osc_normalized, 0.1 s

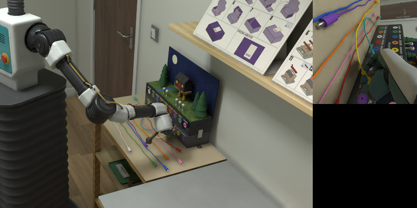R 448 -529 32, 63 -29 -72, 42 91 0, 1, tips 18 34 106, 18 57 108, 7 44 66, -10 42 58, -22 41 53. Base. Camera -939 -1380 1067, 72 50 -47, 60 -79 8

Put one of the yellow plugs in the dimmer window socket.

[0.015, -0.001, 0.003, 0.009, 0.023, 0.021, 1.00, 0.003, 0.031, -0.013, 0.003, -0.025, -0.016, 0.000, 0.000, 0.000, 0.000, 0.000, 0.000, 0.000, 0.000, 0.000, 0.000, 0.000, 0.000]
